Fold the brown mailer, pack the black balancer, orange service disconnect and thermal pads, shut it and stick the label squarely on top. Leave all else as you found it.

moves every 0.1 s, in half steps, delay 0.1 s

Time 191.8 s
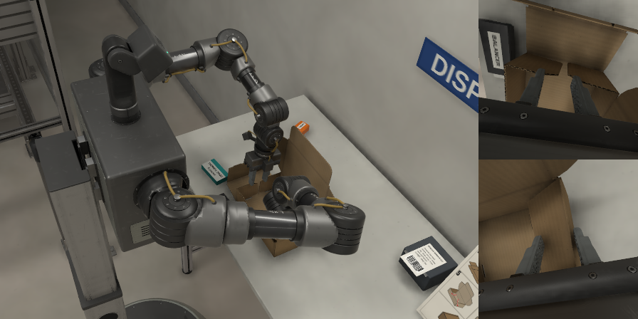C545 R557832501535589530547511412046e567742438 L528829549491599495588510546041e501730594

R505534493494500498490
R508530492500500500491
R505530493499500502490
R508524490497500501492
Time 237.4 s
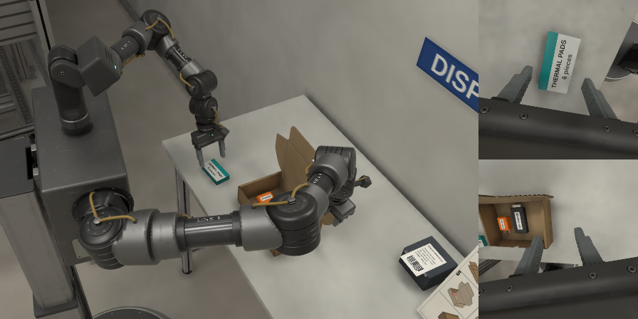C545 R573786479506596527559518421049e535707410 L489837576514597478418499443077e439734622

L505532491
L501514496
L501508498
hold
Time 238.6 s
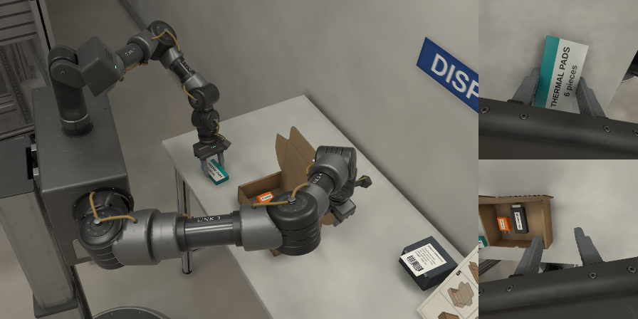C545 R573786479506596527559518421049e535707410 L491846574515597478418500443053e443740620

L500486500500500500490
L500468500
L500436500e493452510
L500414500e491444510
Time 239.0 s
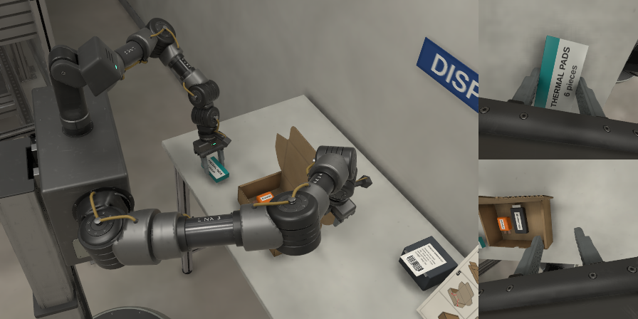C545 R573786479506596527559518421049e535707410 L491841574515596478418500443053e442738620

L498438499e492464506
hold
hold
hold
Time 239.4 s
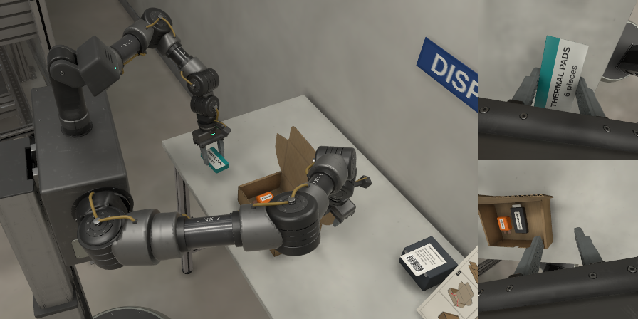C545 R573786479506596527559518421049e535707410 L491831574515597479418500443053e440730622

hold
hold
hold
L499498498
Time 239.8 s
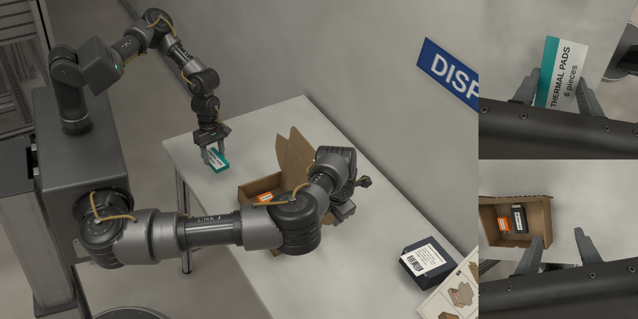C545 R573786479506596527559518421049e535707410 L491831574515597478418500443053e440730622

hold
hold
L529478471501478498500
L557458442501458496500
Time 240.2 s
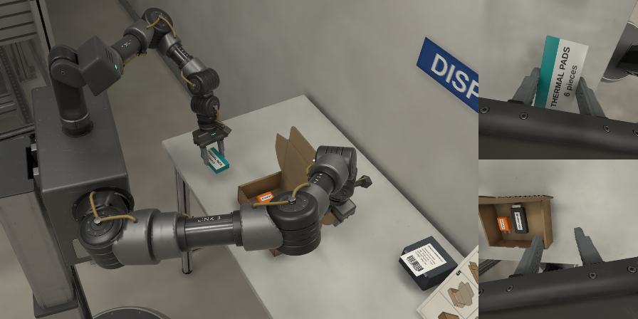C545 R573786479506596527559518421049e535707410 L491830574515597479419500441053e440730622

R499500496500502500500 L568450426501452496500
L569452422501450496500
R501500498 L566458424501452498500e591474439
L566464426499452498500e592472429
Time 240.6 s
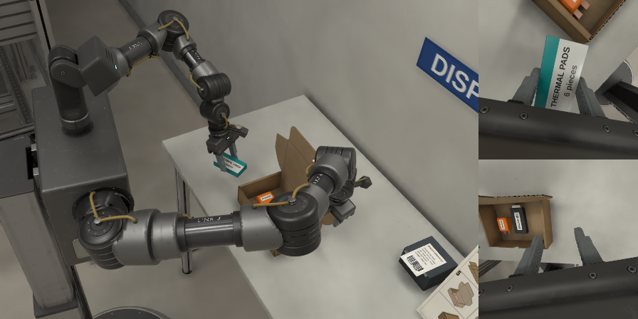C545 R573786479506596526558518421049e535707410 L506820558524596487446502416053e454727614

L566466426499452498500
L564470423499454498500
L568476420499454498500
L568484420500454500500
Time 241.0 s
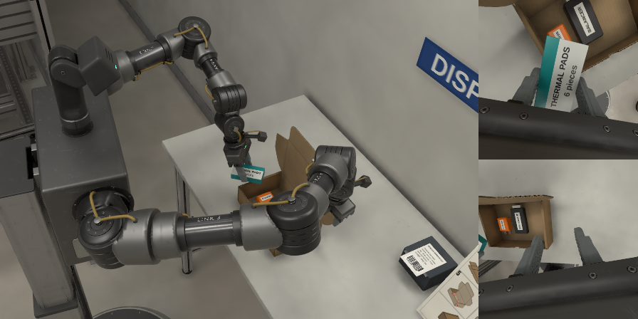C545 R573786479506596526558518421049e535707410 L520814541529596495478502402053e473722597

L570490419500452500500
L569494420498454499500
L566502424498456499500
L567514428498456501500
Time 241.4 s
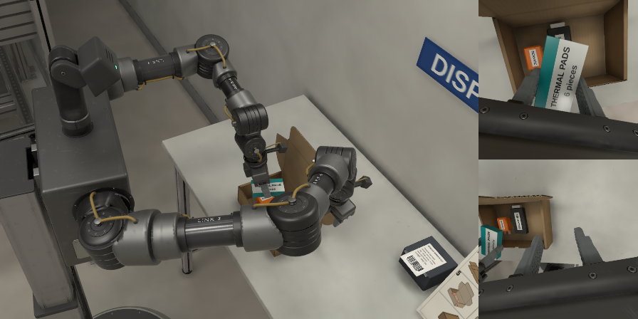C545 R573786479506596526558518421049e535707410 L535812524528596504513501401053e488722573

L570528431498460501500
L568544439499466502500
L547570462499474502500
L526592483499484502500
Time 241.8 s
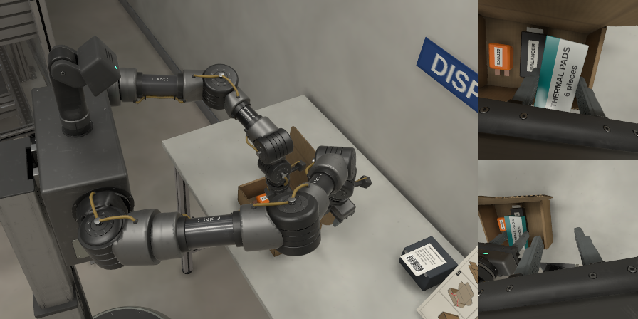C545 R573786479506596526558518421049e535707410 L549820509524597511540500408053e495729547

L509602498500494500500
L501602504
L499574504
L499542502
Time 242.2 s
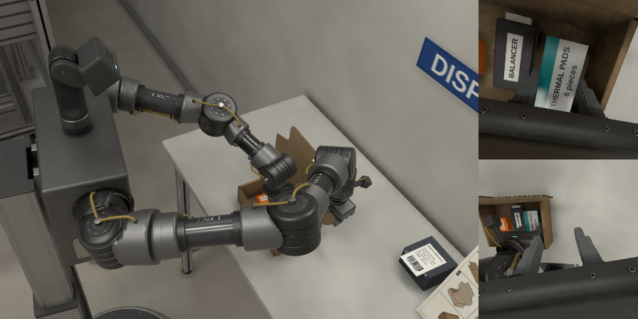C545 R573786479506596526558518421049e535707410 L551840508522597512545501411053e494744534

L499520502501500498500
L499510502
hold
L499502502500500500510
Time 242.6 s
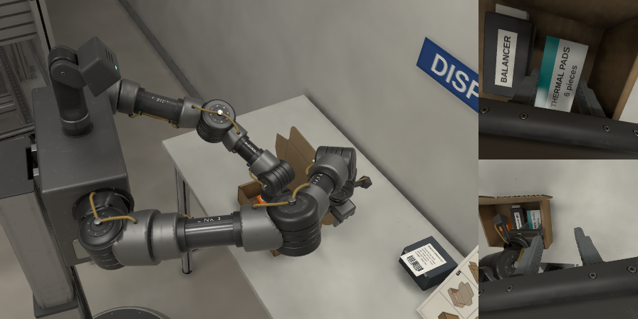C545 R573786479506596526558518421049e535707410 L551845508523597512545500411053e493749533

L499502502500500500507
L500500500
hold
hold
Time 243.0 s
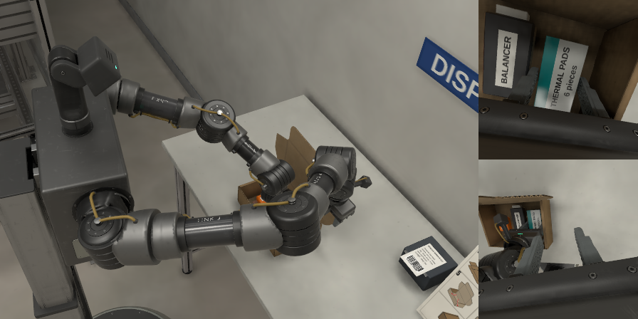C545 R573786479506596526558518421049e535707410 L551845508523597512545500411060e492749533

hold
hold
hold
L499500502
R498498499
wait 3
L500454500
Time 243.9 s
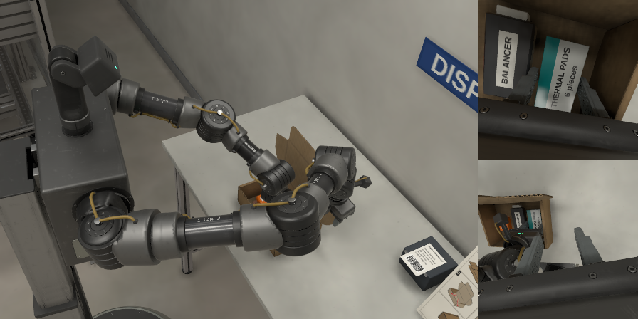C545 R573786479506596526558518421049e535707410 L551845509523597512545500411060e492749533

L500408500500500500503e513430535
L499388502e512416537
L493392504498502499497e510420538
L478398518499504496500e502424563
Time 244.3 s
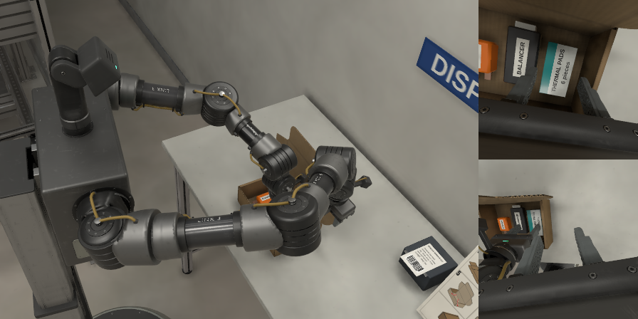C545 R573786479506596526558518421049e535707410 L551830509524596512545500411063e495738538

L464408537500504494494e492434589
L458422558498506493500e483436599
L459432573495508494500e474430603
L462444585494508498500e465442604
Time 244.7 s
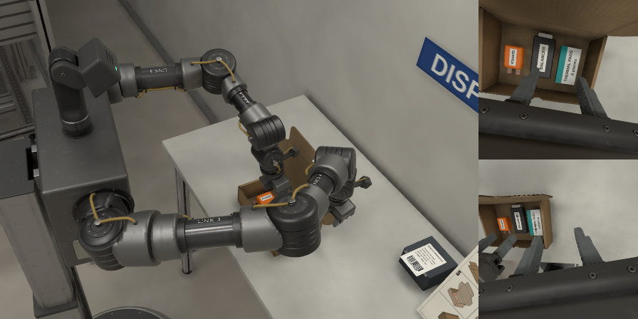C545 R573786479506596526558518421049e535707410 L545810516529595510542497409057e493723556

L464456592494506500496
L467464597494506500500
L468466599493506502500
L469468599493506504500
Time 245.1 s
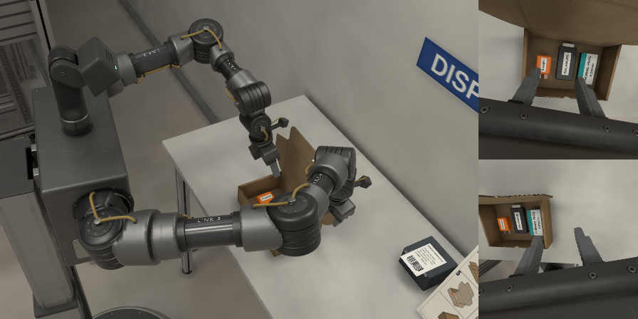C545 R573786479506596526558518421049e535707410 L537799538531595504536492407053e484713579

L469468599493508504497
L469468597491508503500
L468466595490506505500e426480572
R500500500 L467464597490506505500
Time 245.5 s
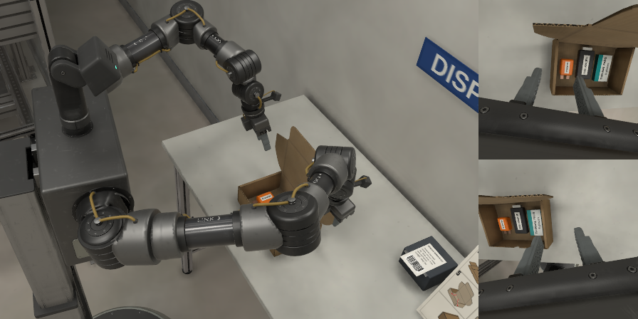C545 R573786479506596526558518421049e535707410 L531792557529596497532487406050e470710600

L471466585490506505500
L480478554
hold
hold
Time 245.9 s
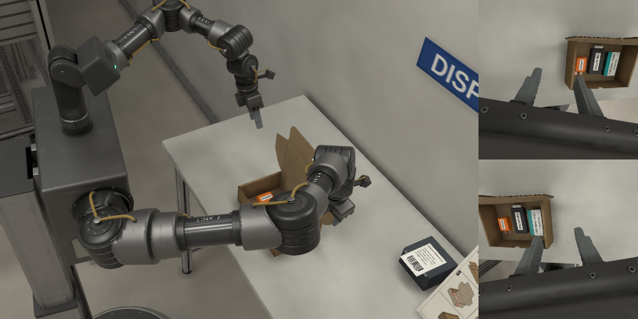C545 R573786479507596526558518421049e535707410 L525786574525596489529482406050e456707611

hold
hold
R511498512496474493500 L516500503507526498500
R520496525494448486497 L530498505514552496497
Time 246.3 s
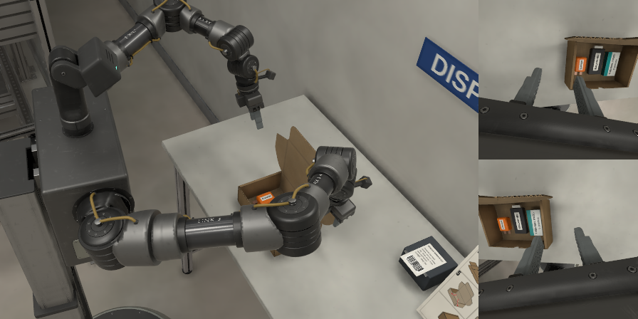C545 R573786479506596526558518421049e535707410 L525786574525596490529483406050e456707611

R525498528494440484500 L536498504516560496500
R526500526494438484500 L535500502516560494500
R522500523496440484500 L532498497516560494500
R517498522496440484500 L528496496516560494496e524484474
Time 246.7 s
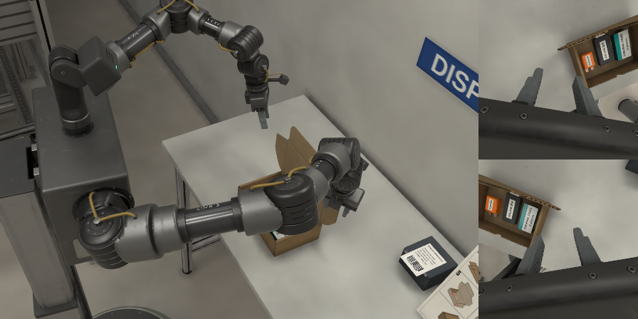C545 R579786485506597525590505457046e534704420 L533786575523597490482495402047e461705606

R513496520494440484500 L526496495516558494500e523480473
R512498522495440482496 L525498495516560494500
R510500522495440482500 L522500496516560494500
R508500521494440484500 L523500494516560494497
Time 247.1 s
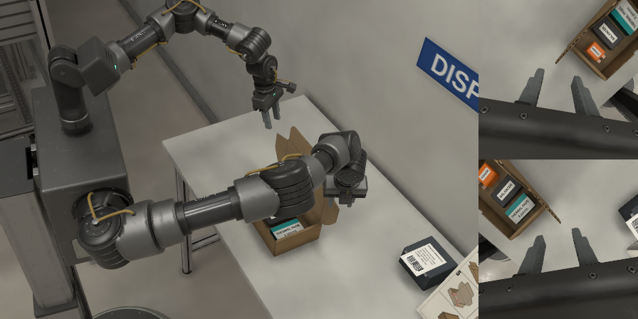C545 R582785490507597524600493501042e532702429 L539785573523597491440507420043e467702600

R506500521494440484500 L521500492516560494500
R505506518493444488488e493510529 L517506491514556496490
R499540516491464503500e493548560 L512538489502534509500
R494574515488486519492e484588597 L508572486492512521492
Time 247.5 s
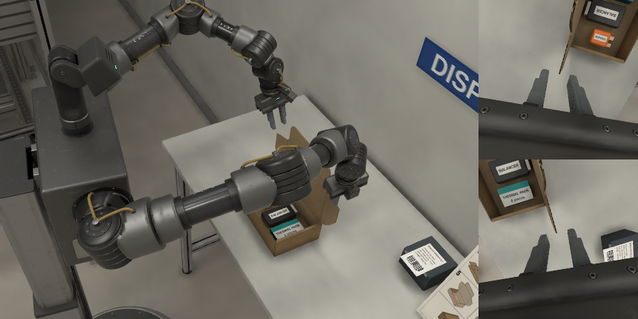C545 R583786494506597522589485542030e531702436 L543787572522597492413516453030e470700595

R496572513490498520500e480588590 L509572490490502520500
R499548512494502513478e482566561 L507550496492500512478
R497520503496502505500e487532530 L501522498496500505500
R492502498
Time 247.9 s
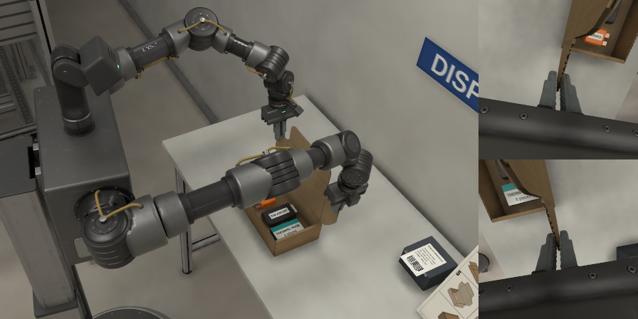C545 R582800497493598516589499545003e527718453 L545800570509598485411501454004e478709588

hold
R496500499500506500500 L497498495500494500500
R488502497498534501500 L490500491499466504500
R473502492496566505500 L480500482499434504500
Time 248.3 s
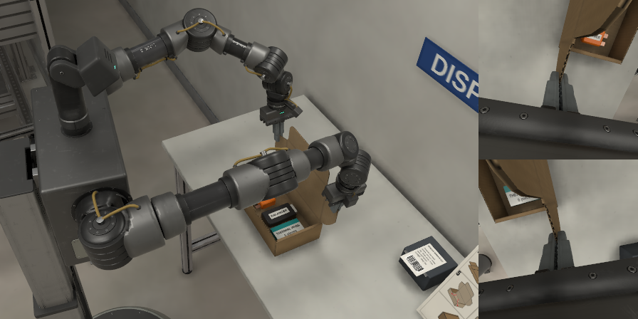C545 R581800496494598516592499540002e527719454 L544800569509598485414501450002e479710588

R460500494499582504500 L473498471499418502500
R457500498500586500500 L475496465499414502500
R459500505502586501500 L482496461499412502500
R462500509502588501500 L489498459499410502500e513502483
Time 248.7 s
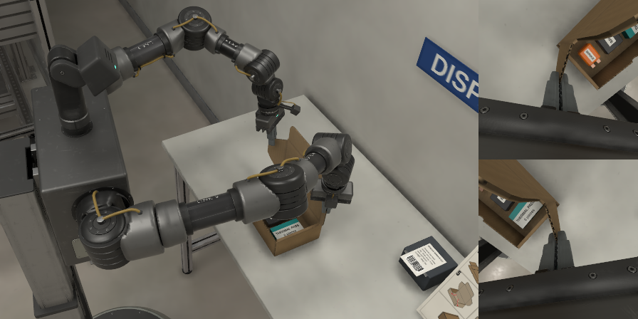C545 R573799495503599516598500481002e532716439 L538800564516599493457500410002e475712594

R465500519500588500500e502506494 L495500461500412500500e520506475
R466500523500588500500e495496515 L497500460500414500500e528506462
R467500526503588497500e493488525 L502502459499414498500e531494453
R470502524506582493500e493502523 L503502461500418494500e532492449
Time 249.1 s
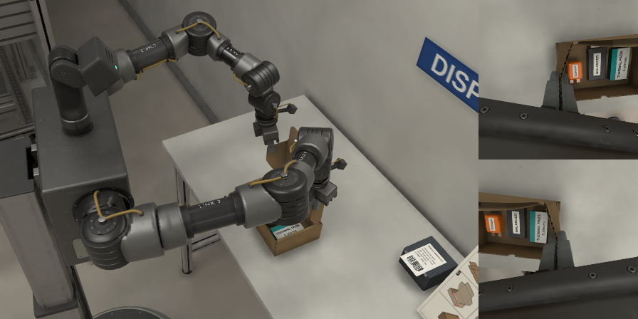C545 R566800499513599511566500424002e533717437 L538800556518598504522500402002e479713589

R476504518509562490500e499516510 L499502468503438490500e522492461
R481508509510540488500 L495506475503460488500e514492473
R480512498511516484500 L486510483505482485500e505496491
R476518489512502481500 L475516486508498481500
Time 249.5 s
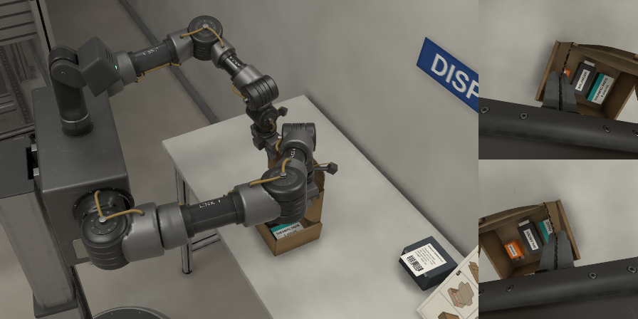C545 R561801502524597509530501405002e533719439 L537801550523596515559499419002e483711580

R470526483513496477500 L467524486511504478500
R466532480514496475500 L463530483511504476500
R466540480513496477500 L466538482509504478500
R470546483512496481500 L469544485508502479500
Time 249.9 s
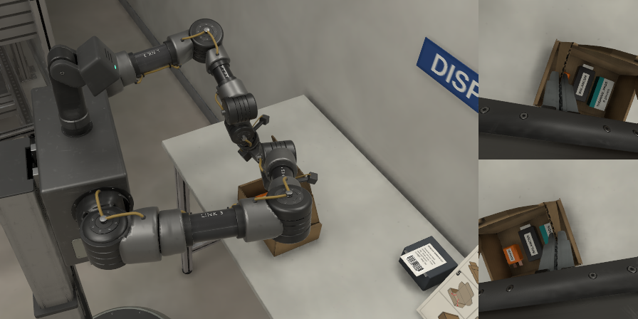C545 R555805499544588520533505406002e535723430 L531806547543587524556495418002e484714580

R474552484511496484500 L471550485508502481500e522530461
R475556484511496484500 L474554488509504484500e524526449
R483556489510494482500 L479554492509506484500e525534445
R486554490507494483500 L483554493511506484500e527542431
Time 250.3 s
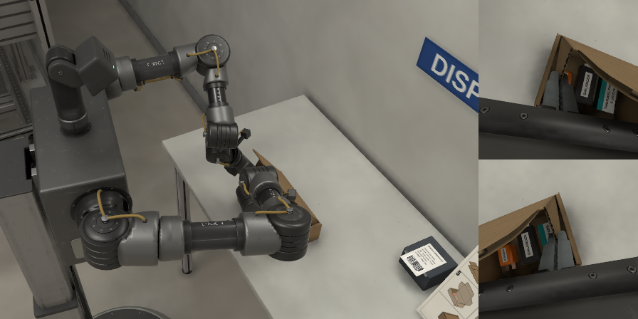C545 R549814496559575530537508407002e535733425 L525814544559575530553492416002e489720570

R492550493506496487500 L488548497510504488500e519538428
R495544494503496488500 L492542498507504492500e512532437
R499536498502496492500 L496534501504504495500e507522454
R499528498501498496500 L498528499503502497500e506518466
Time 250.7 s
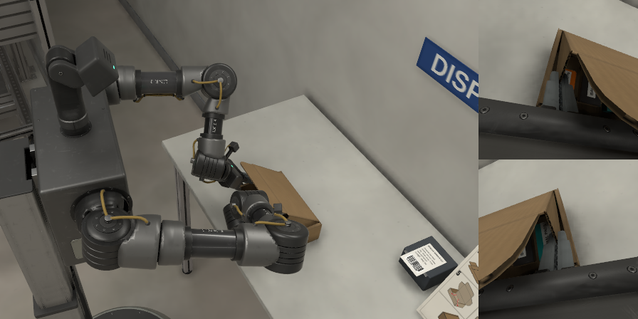C545 R547821494569563536540507409002e534742422 L523822543570563535550492414002e494729552

R501520498e499500498 Le501508488
R502516501499498504500e499500496 L500514500499502504500
hold
R504508501
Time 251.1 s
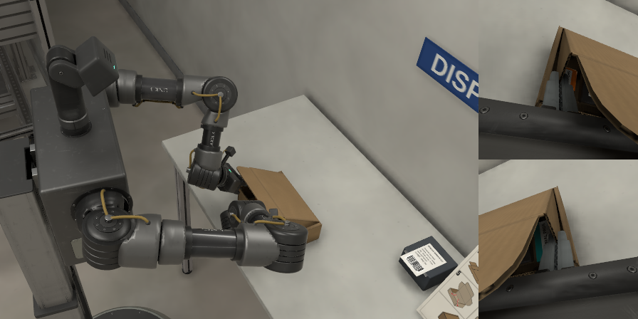C545 R547824494572559537541508409002e534743423 L522824543572559536550490414002e495733543

hold
hold
R504512501 L501508502496502505500
R506514502496498507500 L503510503
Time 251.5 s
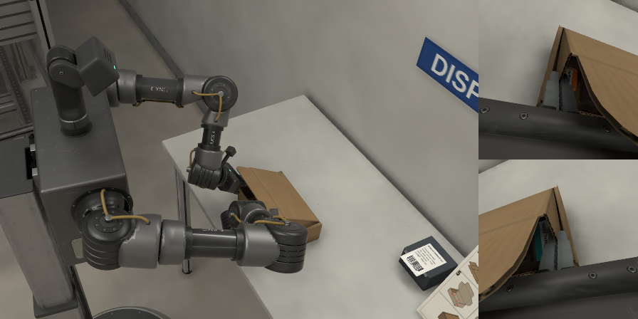C545 R547823494571560537541508409001e534743422 L522824543572560536549493413002e495733544

hold
R504514499495498509514 L502510501496500507514
hold
L502508501496502505500
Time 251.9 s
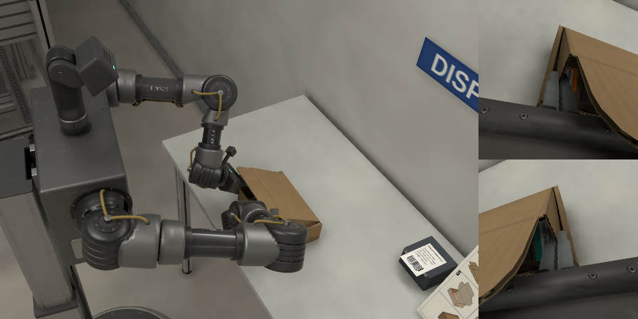C545 R547824494571560537541507409002e534743423 L523824543571560535549492413002e495733545

hold
R504504501499500504500
hold
R496496501499500504506 L496496501499500504506
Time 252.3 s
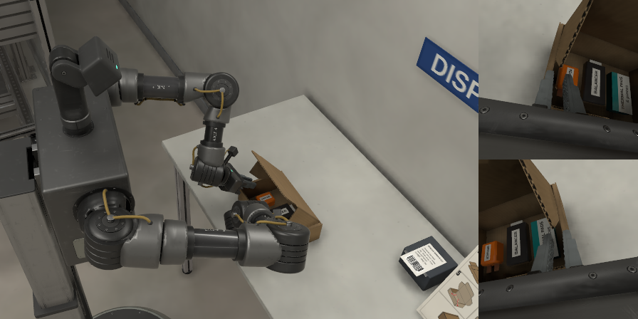C545 R548825494569562536541507409016e534743422 L523825543571562534549492413016e495732547

R498476501494500515500e502494494 L498476501494498515500
R498456501486500525500e505472504 L498454501488498526500
R497442497484500526503e507448511 L495442496486500527503
R490440493488500519500e505440512 L487440494487502521500
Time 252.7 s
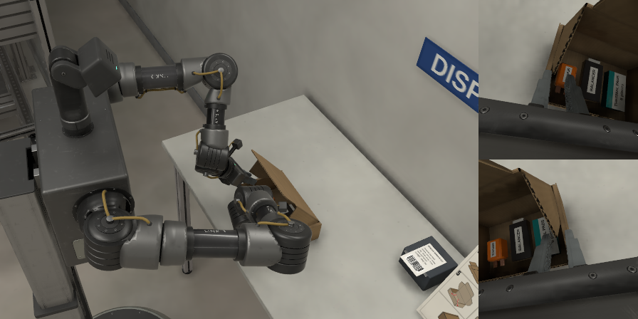C545 R547821494562570534541508409022e535741422 L523820543564570532551494414022e494722555

R484440491492502514503 L484440491491502516503
R484440491492502512500e503428520 L483442489494500513500
R488450490493500510500e499422516 L486452492495500511500
R493474494 L493476496
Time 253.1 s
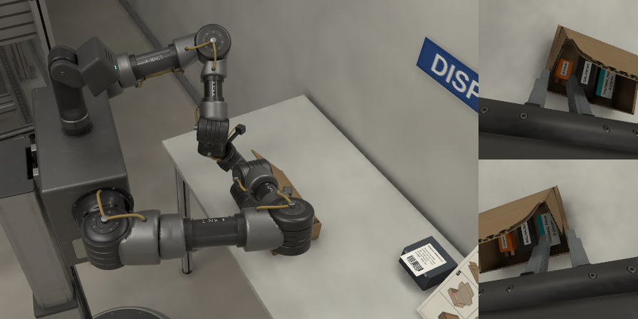C545 R544806492553580528539506408028e536727424 L519806541554580526551494414028e490706563

hold
L502500501
R502500501 L502500501
hold
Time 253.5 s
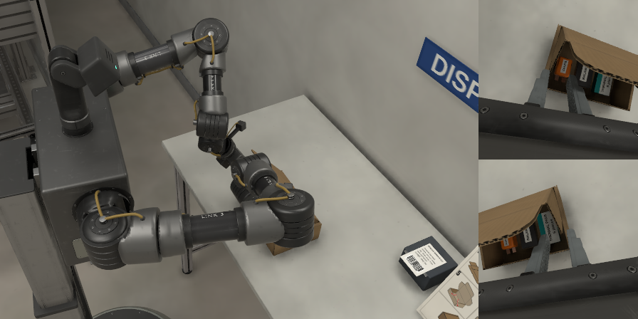C545 R544804492551581527540506408028e536721425 L519804541552581525551494414028e488703565

hold
L498500499
hold
hold
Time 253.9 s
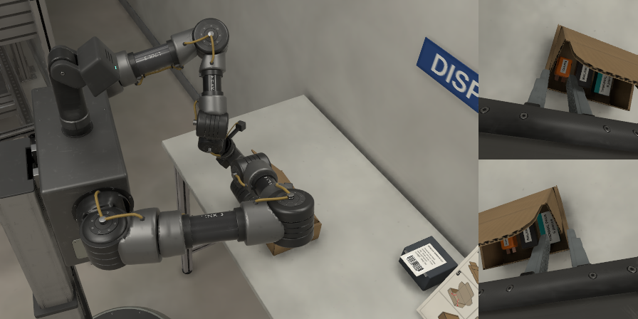C545 R544804492551581527540506408028e536721425 L518804541552581525551494414028e488703565

R479482492505506506506e496462505 L490478533494502507509
R458462481510512509513e492428514 L480454567488506511520
R447448482512518510500e488416513 L481442584484510512500
R449448489513520512519e483418514 L491448585481510513535
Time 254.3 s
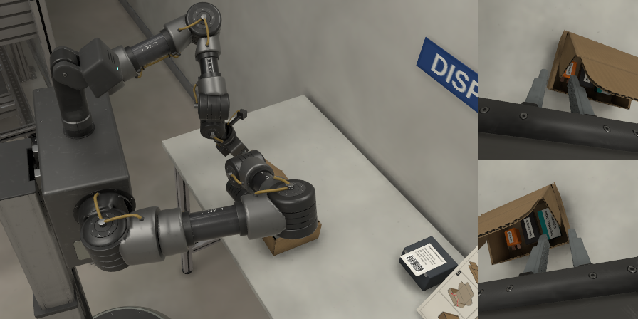C545 R540801489550582528535511407030e535714427 L517800548549584521549493413032e482698578

R467450499516528515500e481428513 L528462569478510517500
R487456509518536518508 L563480548478510517517
R500464527517542520500 L591494531483508514500
R505468547515542519507 L600500521488504511512e524516484
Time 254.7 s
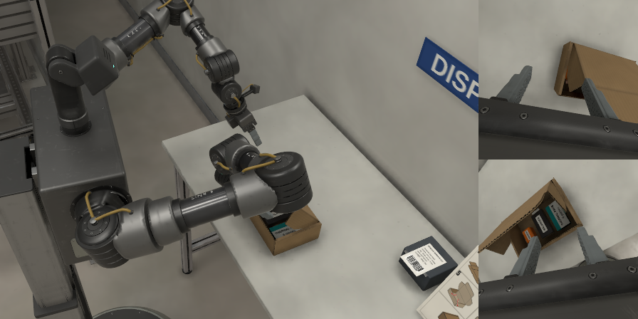C545 R532789490547584528510526404057e531699429 L524791564539592503544485411078e463696601

R503474561514542517500e478474552 L602502516489502509500e542514464
R502476565514542515507e471468556 L599502511489502507510e551520455
R501484561516542515500e476478547 L593510494490502505500e559528442
R508492550516542515504 L587520476492504506500
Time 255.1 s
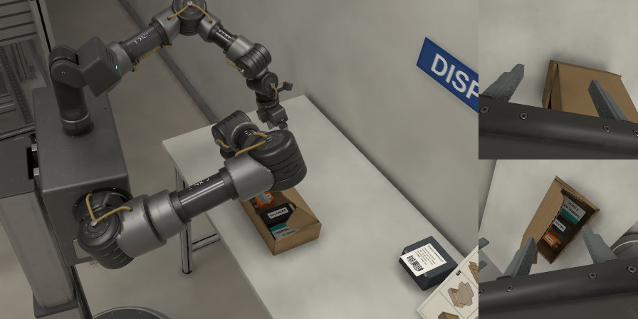C545 R533783503544587523475536410071e527693440 L547792566532595494543480412100e471700595

R515500540518542516500 L576544456494506505500
R519504533518544516503 L563566444497506503500
R519508533519544514500 L546580443498504501500
R519510535519542514500 L535582444498504499500
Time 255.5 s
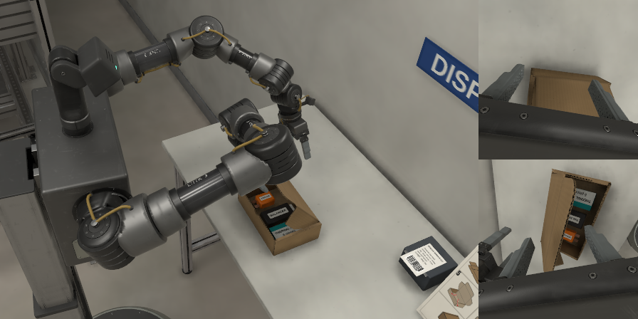C545 R536784512541589520444542429078e525695446 L562802557528595489540478411100e483711580

R523518534517540513500 L525584445
R528528533514536510500 L519588443
R530544526512528508500 L513590443500500500500
R529552521508520507503 L506588445
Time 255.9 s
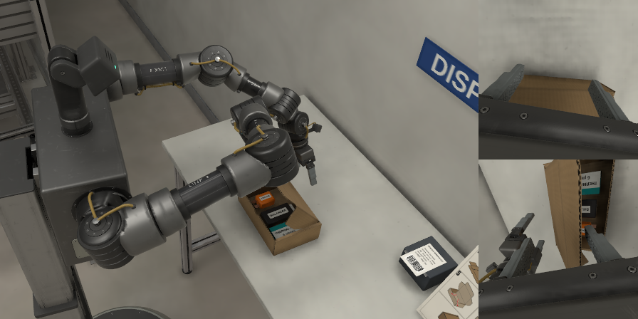C545 R542789520538590519423543453078e526702450 L567820545528595487538477411100e491726567

R517534511505510504500 L494570463
R505510506 L487550481
R498498501 L489524495
L492506498
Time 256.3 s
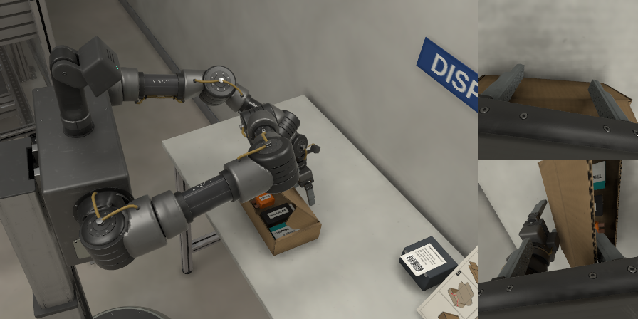C545 R545795522537591520418542460081e526709452 L566834539527595487538477411100e492738559

hold
hold
hold
hold
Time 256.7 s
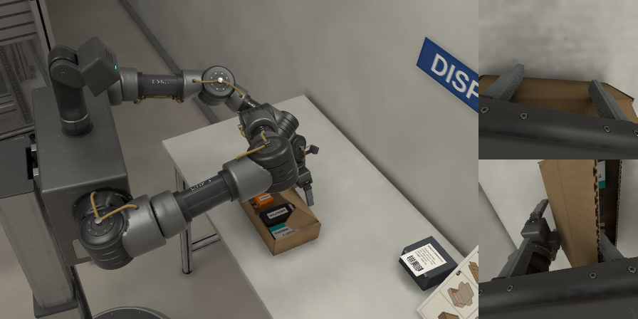C545 R545795521538591520419542460081e526709452 L566834539527595487538477411100e492738559

hold
R502518501501500498500e498504506 L496502499501500498500
R504536501501500496500e500520508 L496506499
R502536501505500491500 L496506499501500498500
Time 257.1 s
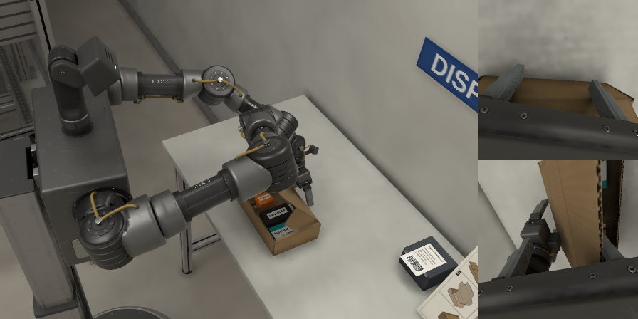C545 R545797522538590520419543460081e526709453 L565834538528595487538477411100e492738560

R498526499506500485500
R493534496510500482500
R489554495510502480500
R495560496511502478500
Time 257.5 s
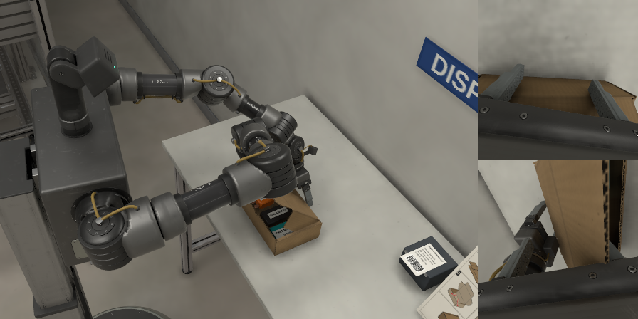C545 R543804521548584525424554463081e527714453 L565835539529595488539477411100e491738560

R506558500511500478500
R512556503511500478500e492548514
R512552503510500480500e491544516
R515538505510500482500
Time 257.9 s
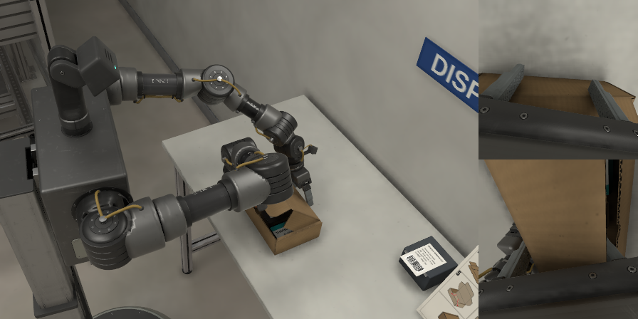C545 R542815521559574530433567467081e526724456 L565835539529595487539476411100e491738560

R521522508507500483500
R524510509506500485500
R519498508505500489500
R490472493504500493500
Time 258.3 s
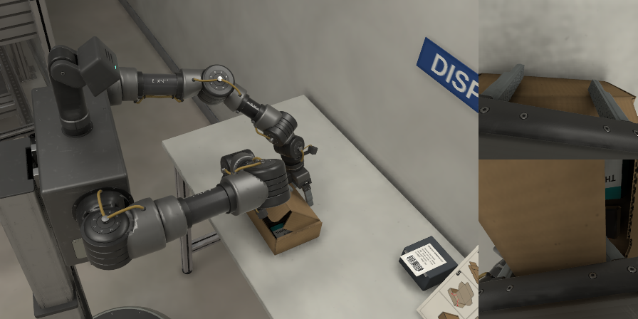C545 R546819522566567534440574471081e525730458 L565835539529595487539476411100e491738561

R459450477
R441440468500500500500e492464514
R434438468497500503497e477434541
R432440469493500508500e462398549
